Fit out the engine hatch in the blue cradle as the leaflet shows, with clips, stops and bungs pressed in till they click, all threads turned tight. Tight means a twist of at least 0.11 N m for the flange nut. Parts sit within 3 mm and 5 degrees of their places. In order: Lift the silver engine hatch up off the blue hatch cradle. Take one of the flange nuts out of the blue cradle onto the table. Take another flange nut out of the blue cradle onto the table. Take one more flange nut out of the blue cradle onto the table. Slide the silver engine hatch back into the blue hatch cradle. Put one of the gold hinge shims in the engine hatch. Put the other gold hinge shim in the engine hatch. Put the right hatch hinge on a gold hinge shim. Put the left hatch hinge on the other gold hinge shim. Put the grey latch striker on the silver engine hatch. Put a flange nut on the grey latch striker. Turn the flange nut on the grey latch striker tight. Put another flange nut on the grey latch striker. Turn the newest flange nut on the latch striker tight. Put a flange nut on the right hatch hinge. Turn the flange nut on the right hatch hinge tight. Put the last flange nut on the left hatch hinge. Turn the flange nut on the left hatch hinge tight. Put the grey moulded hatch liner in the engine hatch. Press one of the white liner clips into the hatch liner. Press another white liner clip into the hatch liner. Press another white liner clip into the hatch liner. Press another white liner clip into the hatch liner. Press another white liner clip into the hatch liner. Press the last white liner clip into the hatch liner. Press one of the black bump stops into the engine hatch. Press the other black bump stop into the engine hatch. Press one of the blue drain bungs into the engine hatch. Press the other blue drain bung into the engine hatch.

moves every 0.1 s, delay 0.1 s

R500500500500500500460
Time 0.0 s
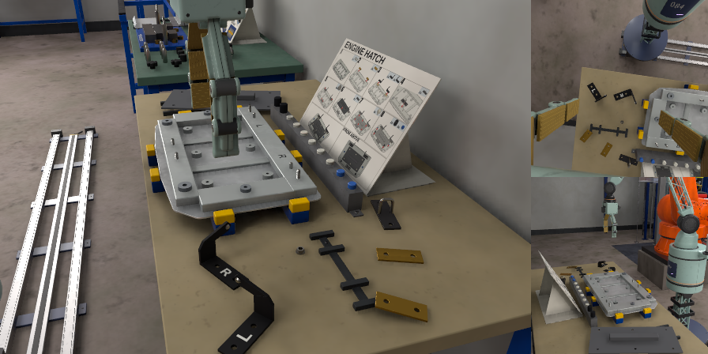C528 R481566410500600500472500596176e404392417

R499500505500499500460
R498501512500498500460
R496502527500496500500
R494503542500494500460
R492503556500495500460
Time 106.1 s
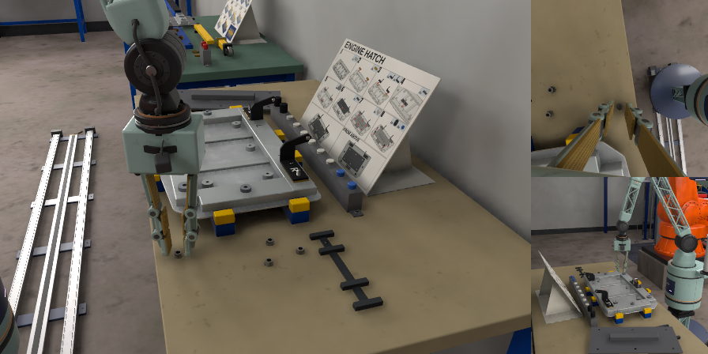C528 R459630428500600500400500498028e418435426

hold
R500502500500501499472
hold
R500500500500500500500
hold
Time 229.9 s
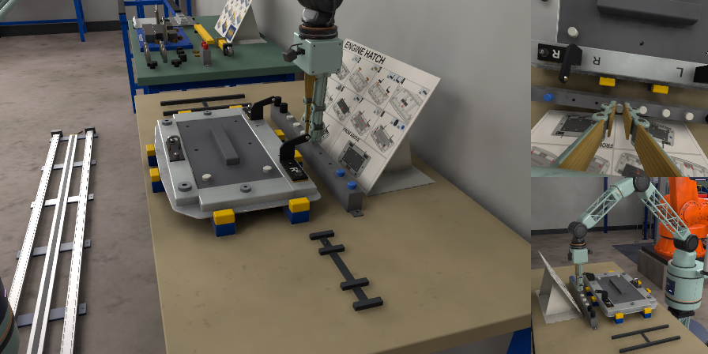C528 R531614529500600500472500596018e443467481

R474477495
R451485492
R438491489
R437493488499501501500
R437495488499501503500
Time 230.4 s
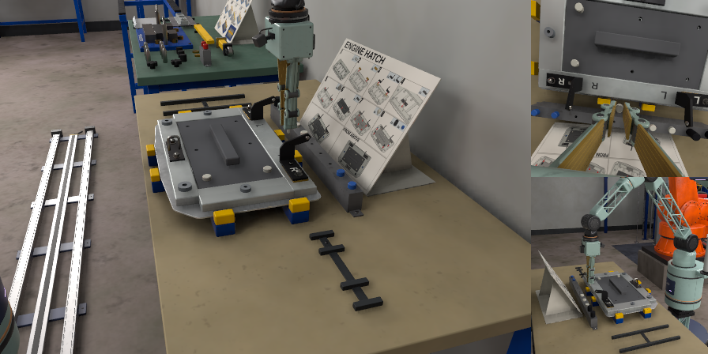C528 R511607526503600501472500596018e430454478

R437495489
R437495489
R437495489
R438496489
R441498489
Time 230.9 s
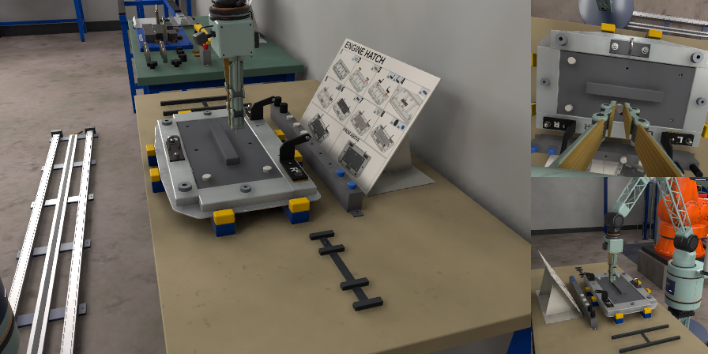C528 R476604520502600501473500596018e405436471

R450506491499499503500
R462513493
R478516496
R491514498
R498509499
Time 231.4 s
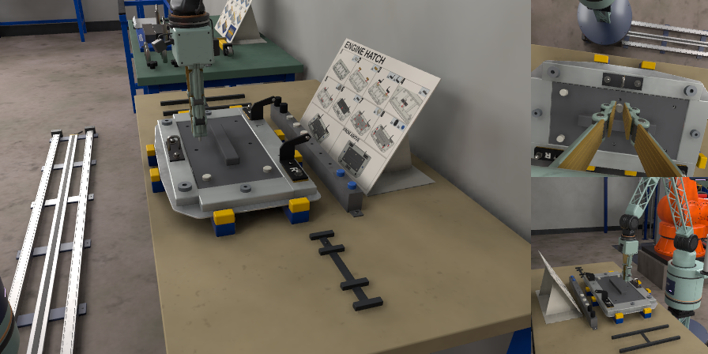C528 R459610516501600500472500596018e399434471

hold
hold
R496500499
R493502498
R494505499
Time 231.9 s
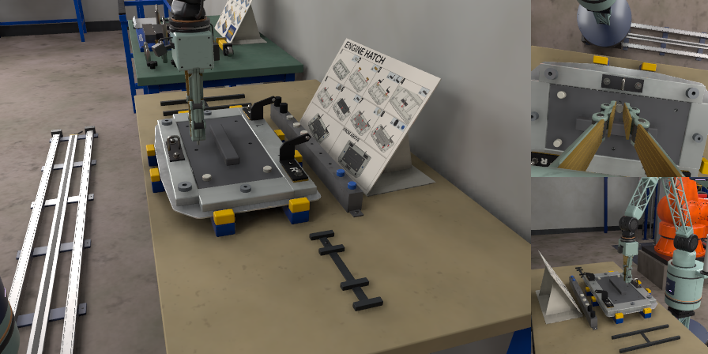C528 R458611516500600500472500596018e400434471

R498508500
R500509500
R500508500
R500508500
R500509500
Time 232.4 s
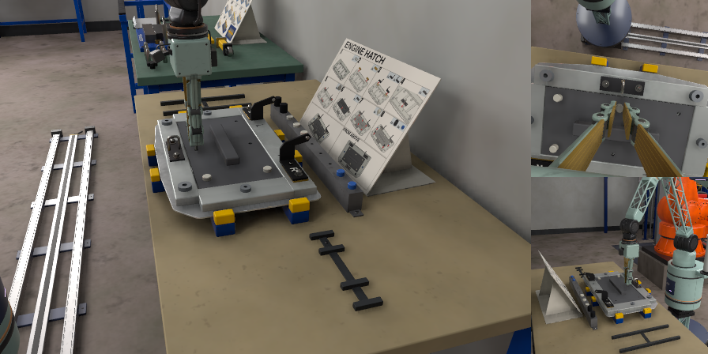C528 R457614516500600500472500596018e401435473

R500508500
R500508500
R500508500
R500508500
hold
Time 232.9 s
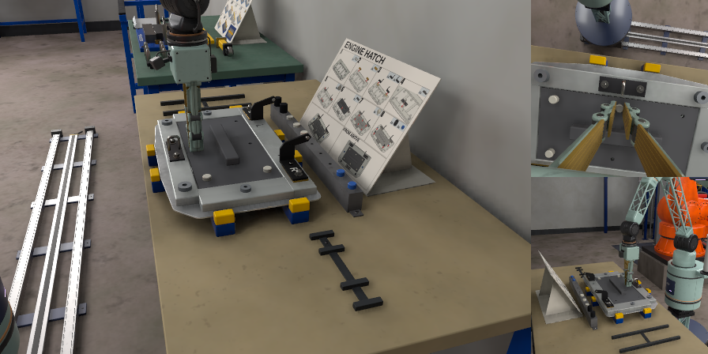C528 R457618516500600500472500596018e403436474

hold
R501502500
R500498500
R500497500
hold
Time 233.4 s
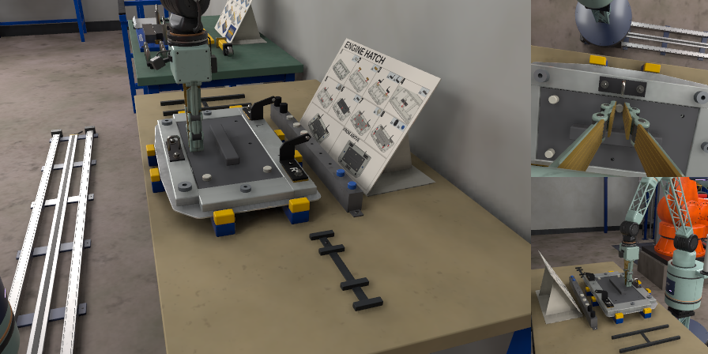C528 R457618516500600500472500596018e403437474

hold
R501497501500500500511
hold
hold
hold
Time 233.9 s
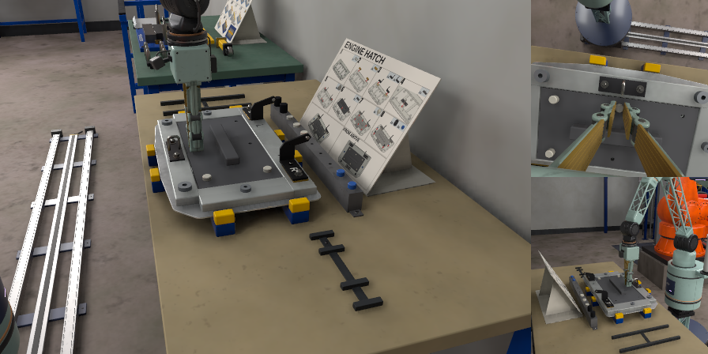C528 R457617516500600500472500596023e403437474

hold
hold
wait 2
R499493499
R501486500500500500503
R512480505
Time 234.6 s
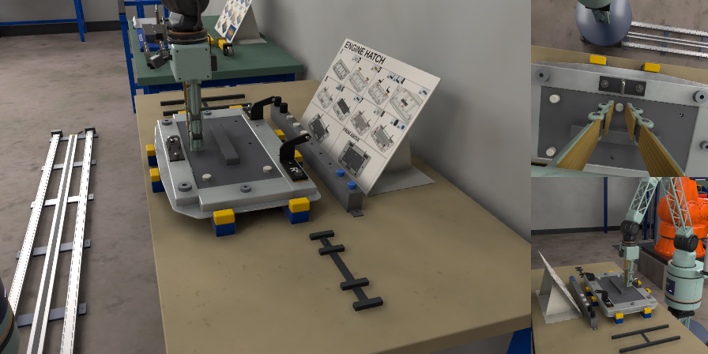C528 R457615516500600500472500596029e401435473

R526482511
R541489516
R551497520
R559505523
R560506524
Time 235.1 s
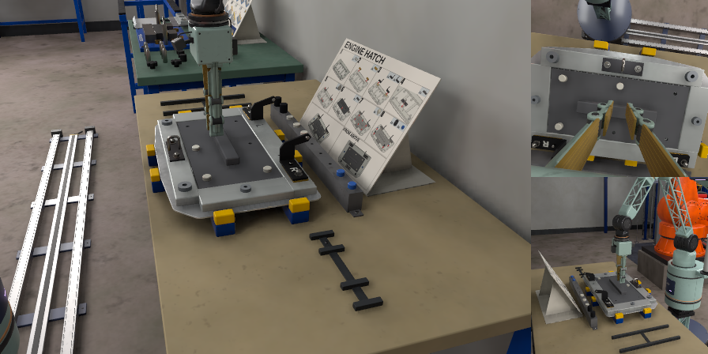C528 R475609523499600500472500596032e411441476

R561507524
R562508524
R562508524
R561508524
R558507523
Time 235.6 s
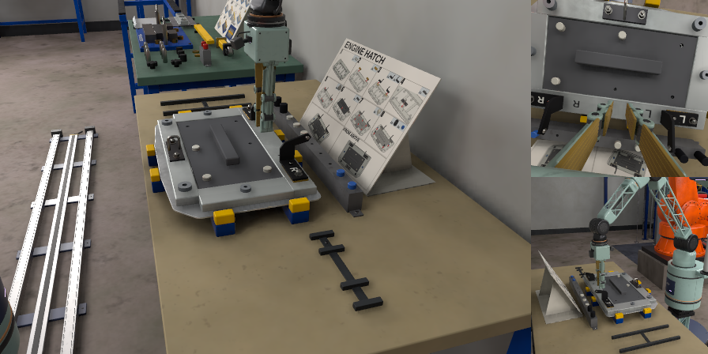C528 R505612535498600499472500596032e430458485

R553507521
R541511516
R527515510
R513516505
R505514502
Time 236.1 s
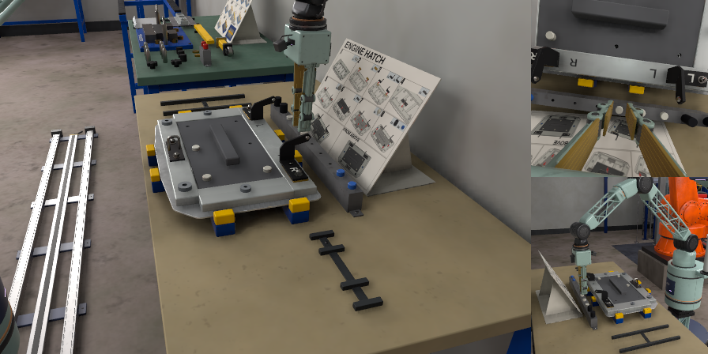C528 R525616543498600499472501596032e441471490

hold
R500503500
hold
hold
R500500500500499500477
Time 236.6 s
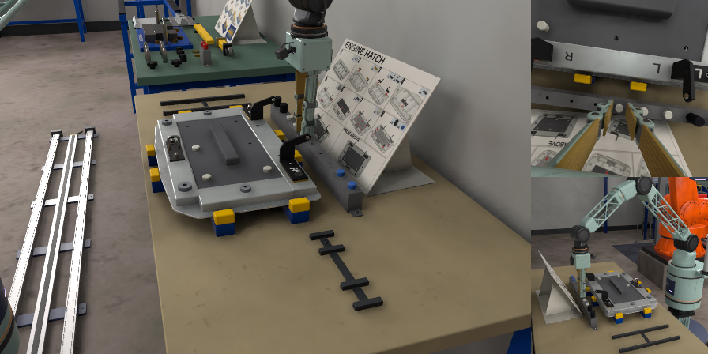C528 R527620544500600500472500596032e442472490

hold
R500500500500500500500
hold
hold
hold
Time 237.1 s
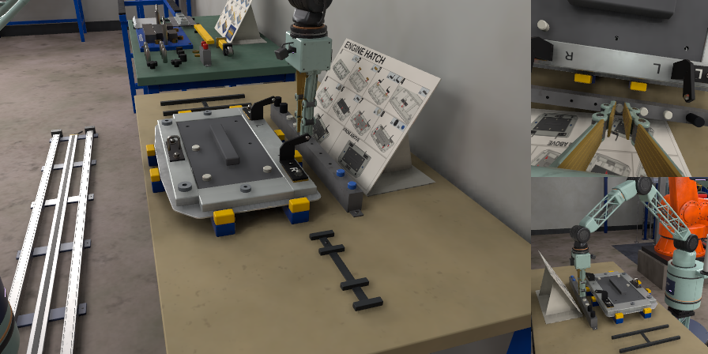C528 R527620544500600500472500596018e442472490

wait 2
R500493500
R500484500
R500470500
R498461500
R490460495
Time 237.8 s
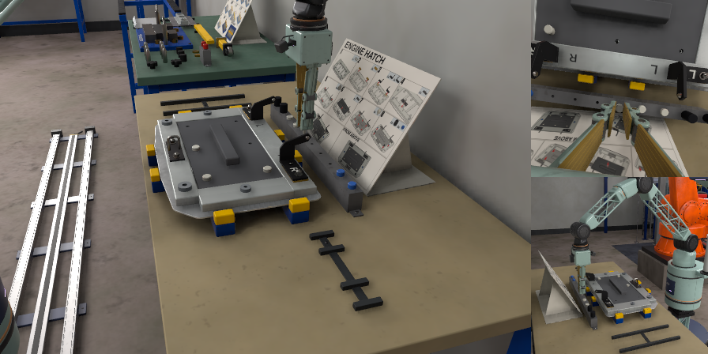C528 R526611544500600500472500596018e439467488

R479467489
R467483483
R457494478
R450506475
R448514473
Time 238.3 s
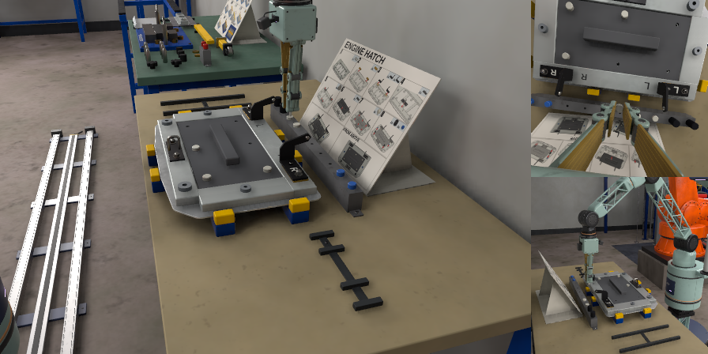C528 R512601536502600501472500596018e424452480

R454518476
R464518481
R478516488
R489513494
R497508498
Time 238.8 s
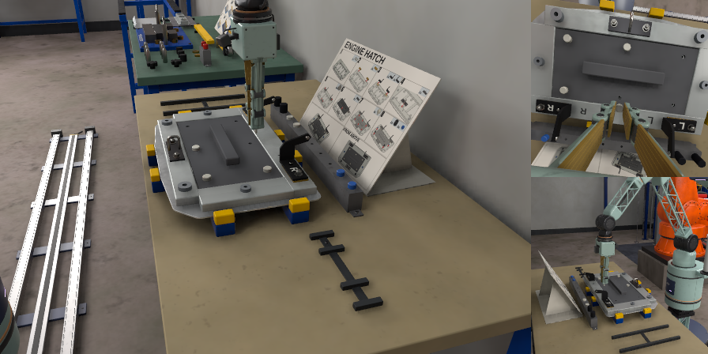C528 R493608527502600501472500596018e418446477

hold
hold
hold
R496501499
R492503498
